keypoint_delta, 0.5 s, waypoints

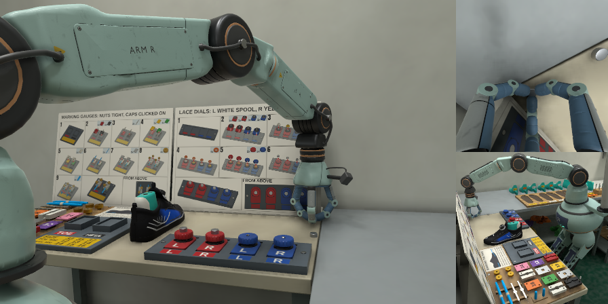R 201 261 857, 0 100 0, -98 0 -22, 10, tips 0 -12 133, 12 7 134, -12 7 133. Base. Camera 265, 0 10 100, 100 4 0

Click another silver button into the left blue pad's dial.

R497490497490500498511500503t500503497i495497495m505497496 B500500500
